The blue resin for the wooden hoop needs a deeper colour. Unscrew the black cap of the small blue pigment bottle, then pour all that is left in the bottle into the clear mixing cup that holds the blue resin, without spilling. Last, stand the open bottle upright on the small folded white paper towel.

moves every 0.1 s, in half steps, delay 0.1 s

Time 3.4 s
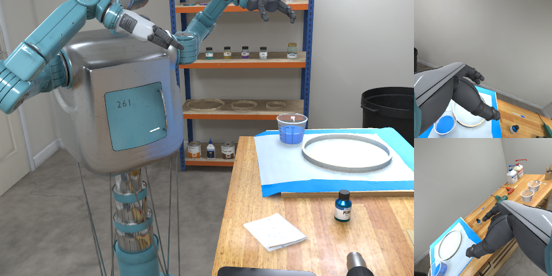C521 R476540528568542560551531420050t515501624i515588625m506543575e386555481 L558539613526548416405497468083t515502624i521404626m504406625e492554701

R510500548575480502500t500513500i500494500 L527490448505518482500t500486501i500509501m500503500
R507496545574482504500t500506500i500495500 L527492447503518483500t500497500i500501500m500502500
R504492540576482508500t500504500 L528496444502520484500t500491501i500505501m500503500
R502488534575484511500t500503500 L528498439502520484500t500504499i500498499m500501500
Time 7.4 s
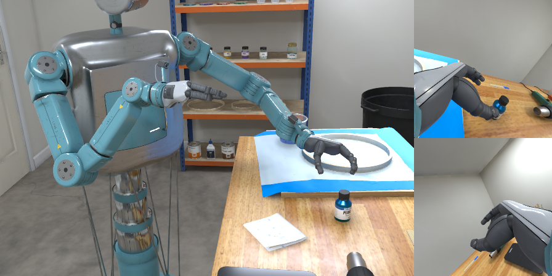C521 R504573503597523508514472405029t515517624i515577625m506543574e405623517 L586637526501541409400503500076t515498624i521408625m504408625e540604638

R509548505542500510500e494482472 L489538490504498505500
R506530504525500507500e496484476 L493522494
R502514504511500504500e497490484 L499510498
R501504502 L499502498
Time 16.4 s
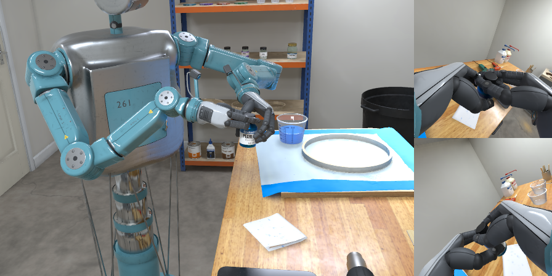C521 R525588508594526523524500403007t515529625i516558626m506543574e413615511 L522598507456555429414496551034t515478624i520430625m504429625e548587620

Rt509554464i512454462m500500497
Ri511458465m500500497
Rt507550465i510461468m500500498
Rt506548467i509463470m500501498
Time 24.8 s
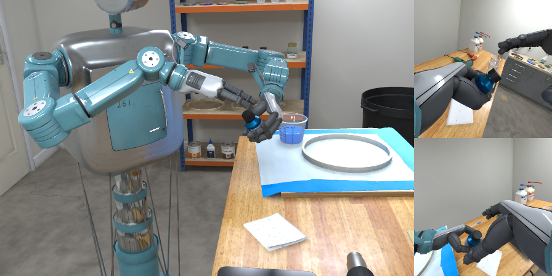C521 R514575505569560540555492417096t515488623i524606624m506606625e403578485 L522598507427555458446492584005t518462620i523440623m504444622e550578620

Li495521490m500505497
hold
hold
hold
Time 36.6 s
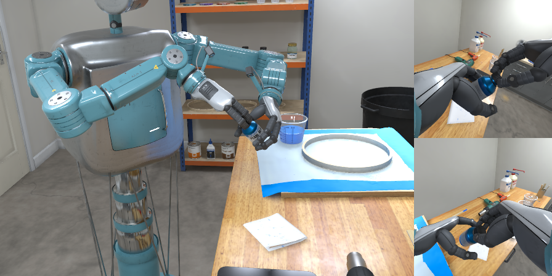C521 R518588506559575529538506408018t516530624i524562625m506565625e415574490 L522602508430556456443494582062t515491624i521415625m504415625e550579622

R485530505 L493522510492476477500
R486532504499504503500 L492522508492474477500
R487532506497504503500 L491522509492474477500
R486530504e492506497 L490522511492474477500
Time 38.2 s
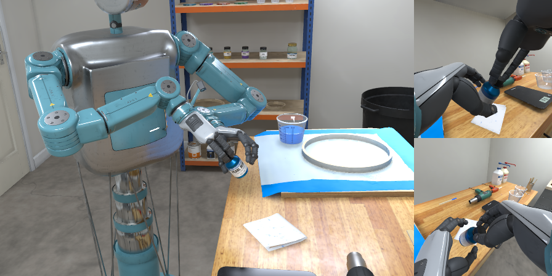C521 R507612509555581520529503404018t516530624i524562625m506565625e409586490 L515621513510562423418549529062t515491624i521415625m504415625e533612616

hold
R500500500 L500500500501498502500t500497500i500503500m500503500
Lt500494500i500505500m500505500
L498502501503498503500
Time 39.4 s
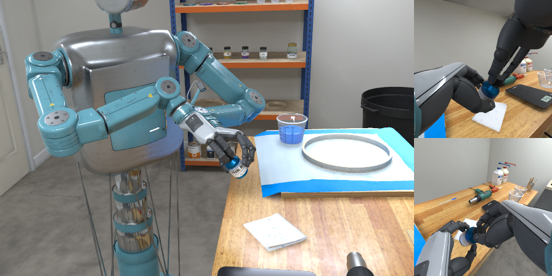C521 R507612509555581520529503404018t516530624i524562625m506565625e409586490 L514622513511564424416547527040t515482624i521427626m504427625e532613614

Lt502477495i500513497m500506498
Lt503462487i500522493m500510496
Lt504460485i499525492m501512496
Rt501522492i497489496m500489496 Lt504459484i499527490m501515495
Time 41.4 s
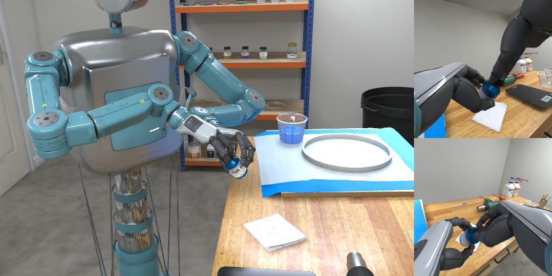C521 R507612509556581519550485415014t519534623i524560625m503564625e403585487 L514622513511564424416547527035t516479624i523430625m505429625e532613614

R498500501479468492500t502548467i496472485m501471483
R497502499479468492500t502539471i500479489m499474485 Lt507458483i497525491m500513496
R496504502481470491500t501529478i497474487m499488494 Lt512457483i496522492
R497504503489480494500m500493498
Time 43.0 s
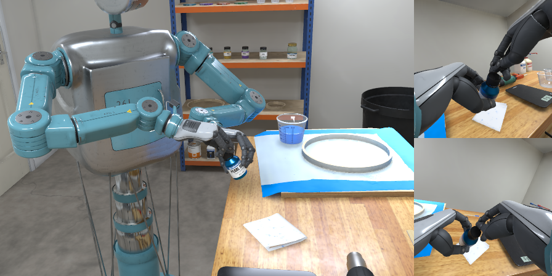C521 R506611508557580520572463441000t521557617i525561627m505532612e393583484 L515622514511564424417548528035t518481624i520431625m504432624e532613615

R472504477523514492500t505528475i491467483m499497498 L540514515501496522500t503458483i501526491
R481520482528516490500t506524479i492476486 L544524515501494528500
R491534489530516489500t506523481 L541534514501494532500t499459484i500528490m501510497e515484535
R500546496528516490500 L536540512501496532500
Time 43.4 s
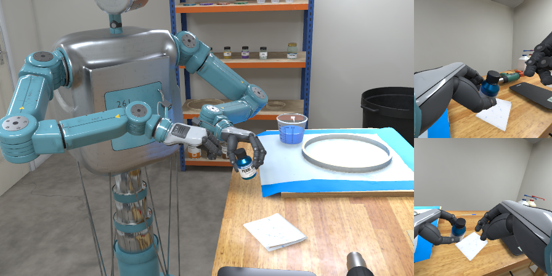C521 R501611505563573526565469430000t516563612i523547623m505534614e386587484 L523625516505565424410536525034t521479624i522429625m504432624e535611622

R507558501528518490500e495564528 L531544510500496530500
R511568506528518490500t505520484i494481489m499498498e500570535 L524550509500494530500
R517574510527516488500t504515489i496485491m499501500e504574544 L518554505503494531500
R521578513527516488500t502509494i497488493m499504502e508578553 L513556505503494531500t500460484
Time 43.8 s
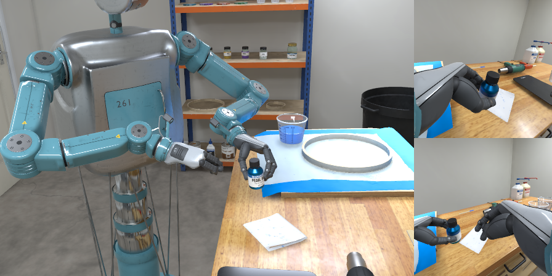C521 R502623505572562532553481418000t516564613i523547623m504534614e384601490 L529635519492565424403514522034t519479624i519429625m504431625e536609627

R522578514528516490500t500504499i499491495m499507504e511574559 L509556505501496528500
R520572515526516490500t499497503i501494496m500510506e513566558 L505554502501498517500
R517560514520514491500t498491506i502499498m499513507 L502548499499498507500
R511542510513510494500t497483509i501506501m498512505 L500536500t500460484m501511496
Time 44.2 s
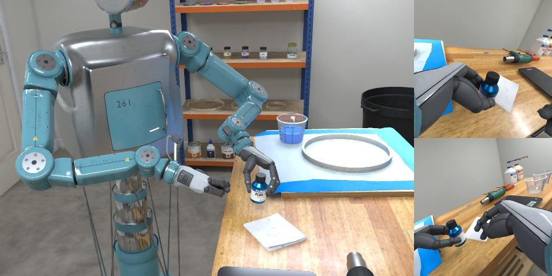C521 R507638508580549535542495410000t516564614i524545621m505539616e386616502 L531646519482563425402495519034t518479624i519429625m504431625e535611630

R507524506507504497500t497478510i503509503m500510505 L500520500500500500500
R503510503504502498500t498482508 L500508500
Rm500506503
hold
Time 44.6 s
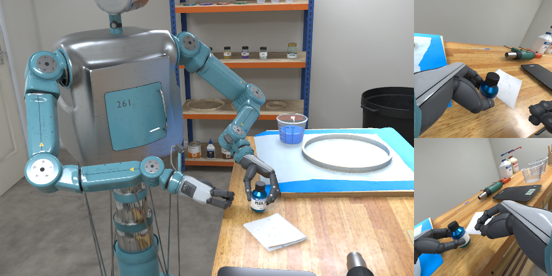C521 R509645509583544534538500408000t516556619i525550622m504548620e388621508 L531652519481563425402494519034t515479624i519429625m504430625e533613630

Rt496485505
L500500500
L498502501496500495500
Rt495485505i502504502 L497506503494500492500
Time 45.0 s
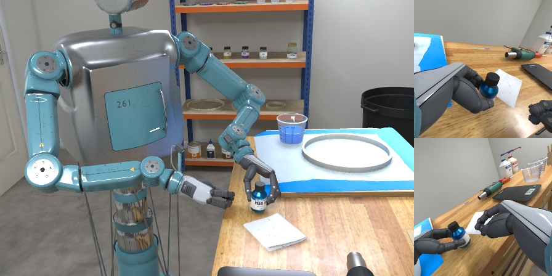C521 R509645509583544534538500408000t516555620i526550622m504548620e388621508 L531652519482563425402494519034t514478624i519429625m504430625e533613630

L497508503494500492500
Rt495485504 L496510502495500493500
L498510501
L500510500
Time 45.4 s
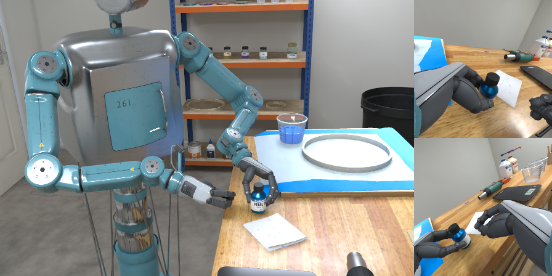C521 R509645509583544534538500408000t515553621i527552623m504549621e388621508 L530653519485561422402500519034t514478624i519429625m504430625e531615631

L500508500
Rt496489503 L501512502
L500500500
hold
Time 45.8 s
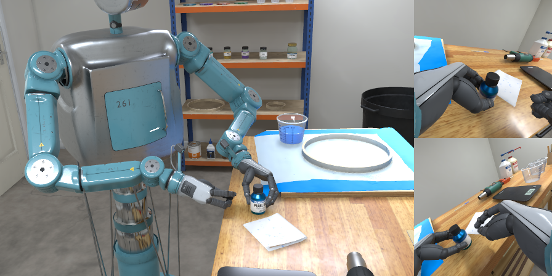C521 R509644509583544534538500408000t515550621i528554624m504549621e388621508 L530654519485560421402501519034t515479624i519429625m504430625e531616631

Ri500499500m499505503 L500500500500500500500
L500500500
Ri499499500
Rt500499500i498499500
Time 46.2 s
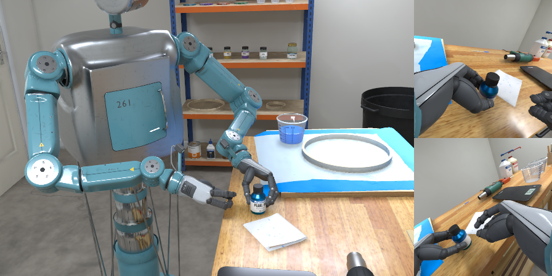C521 R509645509583544534538500408000t512542624i528553624m503553623e388621508 L530654520485560422402501519034t514478624i519429625m504430625e531616631

Rt503521490i496490496m500490495 Lt501477494i501516496m500507498
Rt501501501i499500501m502502501 Lt500498500i500502500m500501500
Ri499501502m502502502 Lt500501500i500499500m500499500
Ri499503502 Lt500501500i499498500m500498500
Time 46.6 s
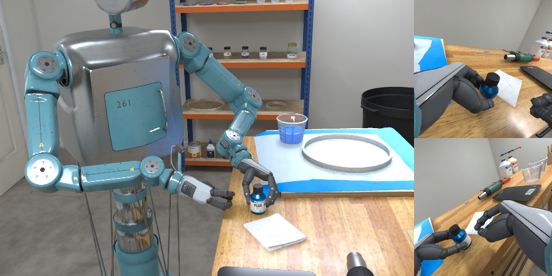C521 R509645509583544534538500408000t513548621i526549622m502551622e388621508 L530654520485560422402501519036t514480624i520429626m503430625e531616631

Ri499500501m501500501 Lt500501500i499498500m500498500
Rt500499500i499499500m501498500 Lt500501500i499498500m500497500
Rt501501500m501497500 Lt500507500i500492500m500492500
Rt502512495i498496498m501497497 Lt501511500i501488500m501488500
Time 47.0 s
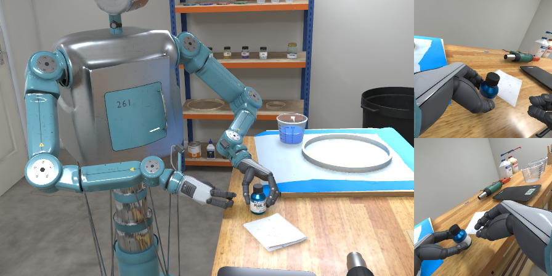C521 R509645509583544534538500408000t513541625i525552625m505554625e388621508 L530654520485560422402501519041t514482624i519426626m503427625e531616631

Rt505533482i495486493m500487491 Lt501511500i502488500m501488500
Rt507543472i494480489m498482487 Lt501507500i501494500m501493500
Rt505532481i496484492m499486491 Lt500502500m500497500
Rt505523487i499488494m499489494
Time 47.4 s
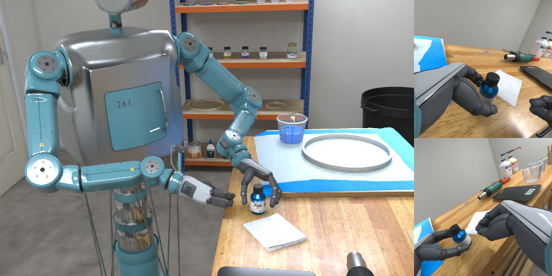C521 R509645509583544534538500408000t513548622i521550624m505553623e388621508 L530654520485560422402501519064t515493624i521414626m504414625e531616631

Rt503515492i500493497m497493496 L502496504
Rt502507496i500497499m498497499 L503488512i501500500
Rt500494502i500503502m502503502 L503472521
Rt500488504i501505502m501506503 L504448529
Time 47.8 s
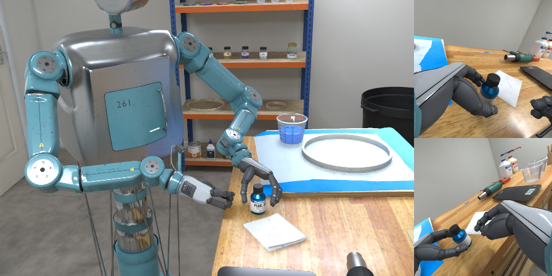C521 R509645509583544534538500408000t515556619i525547623m503550622e388621508 L530653521485560422402501519064t515493624i521414626m504414625e531615632

Rt499489503 L507426532
Ri501503501 L509406529e535450524
Rt498490503 L507398521498504501500e539442520
Ri501503502 L508400512497516503500
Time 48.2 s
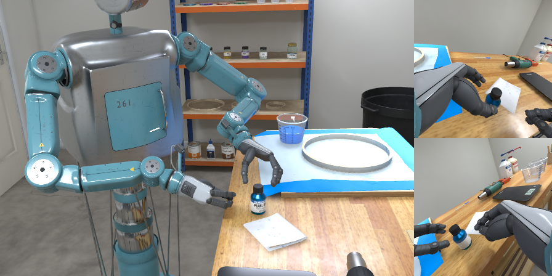C521 R509644509583544534538500408000t516553619i525550624m504551623e388621508 L532638527485560422402501519064t515493624i521414626m504414625e537608638

L510410502496526506500
Rt498490503i501503502 L509416496492534508500
Ri501502501 L509420491491536510500
Rt497491502 L510424487491536510500
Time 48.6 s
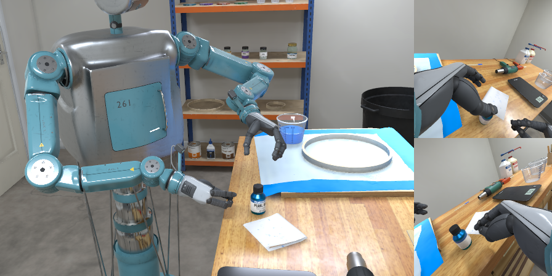C521 R509645509583544534538500408000t515552619i526551626m504551623e388621508 L533618528470557423406498535064t515493624i521414626m504414625e544594643

Rt497491502i502502500 L507426482491536510500
L505432478491538510500
Ri501503500 L507436475491538510500
L508442473492534508500
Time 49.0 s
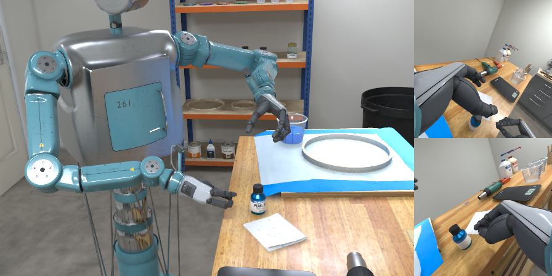C521 R509645509583544534538500408000t514547619i526550626m504554624e388621508 L533602525446550432420495559064t515493624i521414626m504414625e548582644

Rt502514494i499496498m500493496 L505446467492534508500
Rt506534481i495485492m499482490 L501452462491536510500e505512447
Rt509546466i493479486m499475484 L497458460491538510500e500530432
Rt507538472i497482488m497479486 L495466459491538510500
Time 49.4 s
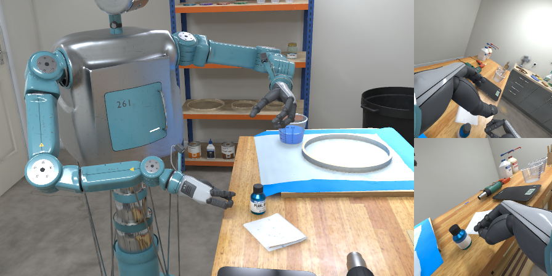C521 R509644509583544534538500408000t513549619i523547625m505554624e388621508 L534590518428542445437494578064t515493624i521414626m504414625e550579636

Rt508531478i503487492m493481488 L494470457491538509500
Rt506523484i501491496m495483490 L491476456491536509500
Rt505516488i505495499m494487493 L487482456491536509500
Rt505509493i507498501m494490495 L484488455491536509500
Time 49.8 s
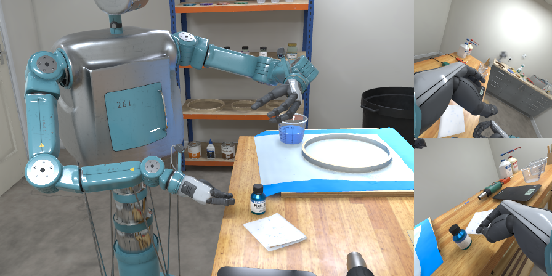C521 R509645509583544534538500408000t509553617i518545622m510557626e388621508 L532583510412533465462496592064t515493624i521414626m504414625e548585617

Rt504503497i508502502m494494498 L484494459492532508500
Rt503494501i504508503m501497499 L487498471496522506500
Rt503489504i503509503m502500501 L493500484497512503500
Ri501506501m501500500 L498500495498506501500
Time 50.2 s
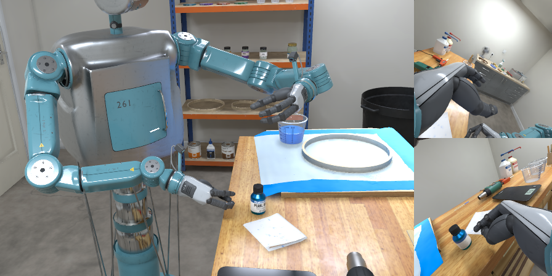C521 R509645509583544534538500408000t510551616i526547625m504557626e388621508 L529581502405526485484499599064t515493624i521414626m504414625e543584598

Rt501499502i499500500m501498499
Rt504524490i495487495m500486492
Rt508542473i492478488m499477484
Rt509542468i492478486m498476483
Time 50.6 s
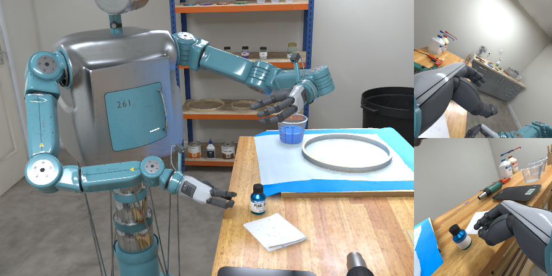C521 R509645509583544534538500408000t513548619i526549625m505555625e388621508 L528581502404526488487500599064t515493624i521414626m504414625e542584596

Ri494484489 Lt500504500i498495500m500510497
Rt505532472i496483488m498478486 Lt500510500i496488500m500527485
Rt505530473i497484489m497479486 Lt500516500i495483499m501537467
Ri498484488 Lt500516499i495486498m502531457
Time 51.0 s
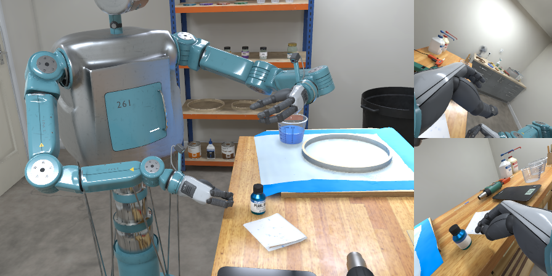C521 R509645509583544534538500408000t515558616i522544622m506553623e388621508 L528581502404526487487500599065t515496625i520409626m504425621e542584596

Rt504529474i498485489m497479487 Li497492498m502517468
Ri499485489
Rt504528475i500486490 Lm500502493
Rt503528475m496480487 Lt500501500m500500495
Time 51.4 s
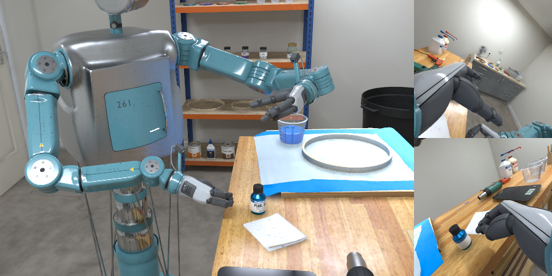C521 R509645509583544534538500408000t515559616i521544620m506553623e388621508 L528581502404526487487500599071t515511623i515395624m506456581e542584596

Rt502525479i501488490m496480488 Lm500500496
Rt499511492i505501498m497489495
Rt495483508i509529508m497510505
Rt491445510i508555509m498535509
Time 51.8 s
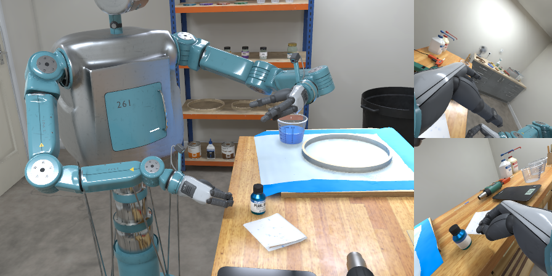C521 R509645509583544534538500408000t514559615i521544617m504552623e388621508 L528581502404526487487500599072t515512623i515394624m506456575e542584596

Rt494428507i503558505m498553509
Rt498446501i497538498m499544502
Rt505471496i497516496m501524497
Rt504486497i496505498m502510497
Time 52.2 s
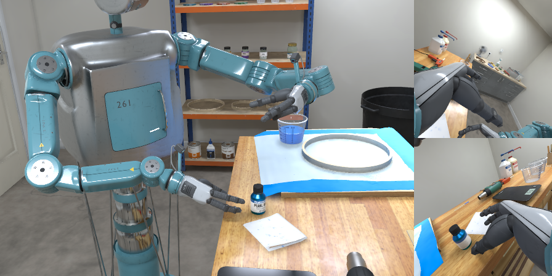C521 R509645509583544534538500408084t507500624i528602625m500596632e388621508 L528581502404526487487500599072t515512623i515394624m506456575e542584596

Rt503492498i496502499m502508497
Rt502496499i496501499m502507497
Rt502499500
Rm501501499
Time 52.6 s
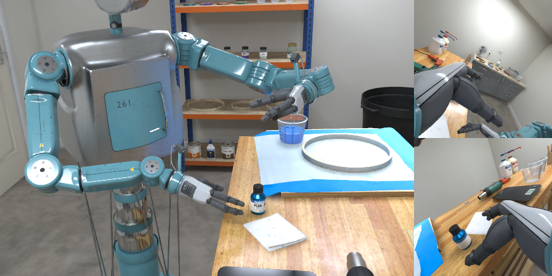C521 R509645509583544534538500408096t512487622i523604625m502609628e388621508 L528581502404526487487500599072t515512623i515394624m506456575e542584596

Rt502500501m500498499
Ri499504499
Rt501501501m500497499
hold
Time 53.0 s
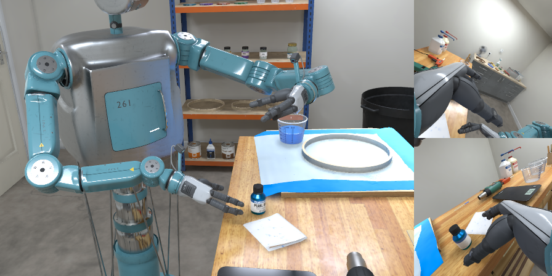C521 R509645509583544534538500408096t514486622i522603625m503609626e388621508 L528581502404526487487500599072t515512623i515394624m506456575e542584596

R505502502t501510502i499495501m501494499 Lt500496501i500504501
R514506507t501512501i500488501m501489499 Lt500490502i500510502
R527512512t501513501i500485501m501488499 Lt500488501i500511501
R540518517t500511501i500488500m500488500 Lt500487500i500513500
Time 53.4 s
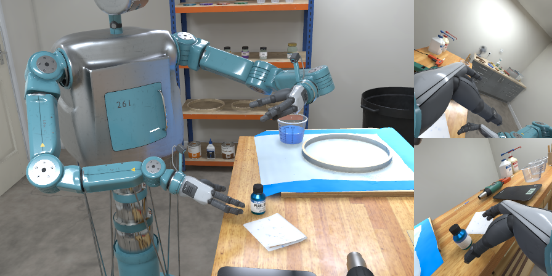C521 R510645510583544534538500408093t515493624i521600625m504602625e389622509 L528581502404526487487500599066t515508624i515399625m506456575e542584596

R551524521i500489500m500488500 Lt500490500i500511500
R554528522t500503499i500495500m500489500 Lt500489500i500512500
R549526522t500501498i500495500m500495500e551504532 Lt500487500i500512500
R544524520t500506499m500496500 Lt500491500i500507500m500500499
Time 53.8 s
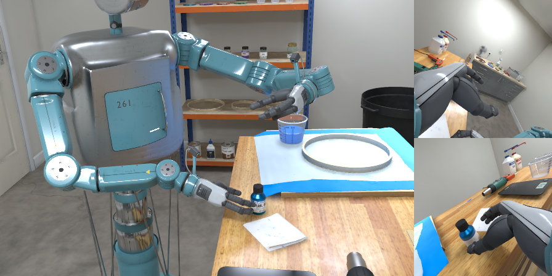C521 R519649513583544535538500408068t515505626i521586625m504589625e399624515 L528581502404526487487500599047t515496624i515412625m506456575e542584596

R537518514t500508500i500491500m500496500 Lt500501500i500501500
R525514511500500500500t500499500i500499500m500499500 Lt500499500i500502500
R513508505t500502500 Lt500498500
R505504502m500501500
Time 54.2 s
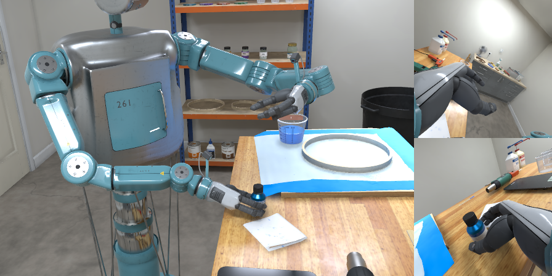C521 R528654517583544535538500408056t515510625i521580626m504582625e407624521 L528581502404526487487500599035t515488625i515420625m506456574e542584596

Lt500495499i500506499
Lt501481496i502520496m500500498
Lt500499500i500499500m500500501
Rt500504500i500496500m500496500 Lm500500501
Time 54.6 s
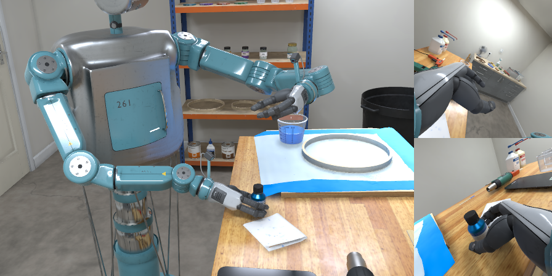C521 R529655517583544535538500408058t515510625i521583625m504584625e408625521 L528581502404526487487500599023t515480624i516429624m506456573e542584596

Rt500505500i500495500m500495500
R497500499i500495500m500495500
Rt500504500i500495500m500495500
Rt500504500i500495500m500495500
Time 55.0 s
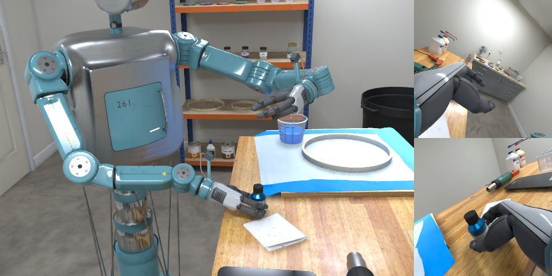C521 R529655517583544535538500408051t515514625i521579625m504580625e408625521 L528581502404526487487500599028t515482624i515423625m506456574e542584596

Rt500504500i500495500m500495500
Rt500504500i500495500m500495500
Rt500504500i500495500m500495500
Rt500500499i500499500m500495500
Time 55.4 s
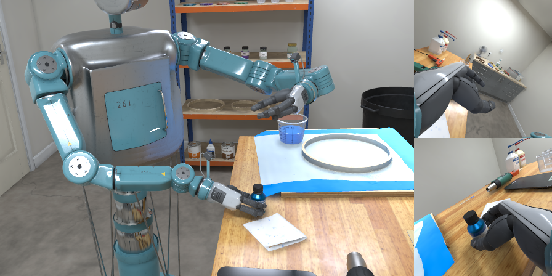C521 R528655517583544534538500408041t515518625i521573626m504573625e408625521 L528581502404526487487500599029t515483624i515423625m506456574e542584596

Rt500505499i500497499m500499500
Rt501522495i499487497m500495498
Rt503537489i499478493m500491496
Rt504541485i499474491m500487495
